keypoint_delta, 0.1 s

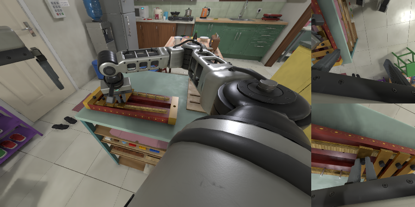R -163 342 376, -7 96 26, -96 0 -27, 12. L -287 152 180, 0 100 0, -63 0 -77, 110. Base. Head -51 44. Camera 427, 0 70 71, 100 0 0

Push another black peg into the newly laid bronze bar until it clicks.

R500501501511500501489500495 L500500501 B500500500
